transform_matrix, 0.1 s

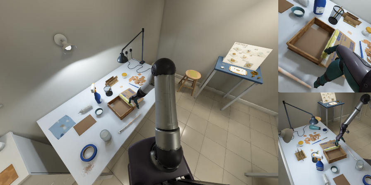R 517 84 87, -28 5 -96, 79 58 -20, 96, tips 15 -13 123, 24 105 124, 6 107 125, -10 40 66, -21 39 59. Base. Camera 19 138 850, 64 -14 -76, -21 -98 0
matrix: -0.544 0.790 -0.282 0.517 0.814 0.579 0.051 0.084 0.204 -0.202 -0.958 0.087; gripper: 0.096; thumb: 0.015 -0.013 0.123; index: 0.024 0.105 0.124; middle: 0.006 0.107 0.125; ring: -0.010 0.040 0.066; little: -0.021 0.039 0.059
base: 0.000 0.000 0.000

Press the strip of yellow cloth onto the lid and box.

matrix: -0.544 0.790 -0.282 0.516 0.814 0.579 0.051 0.083 0.204 -0.201 -0.958 0.081; index: 0.024 0.106 0.125; middle: 0.006 0.106 0.125; little: -0.021 0.039 0.060
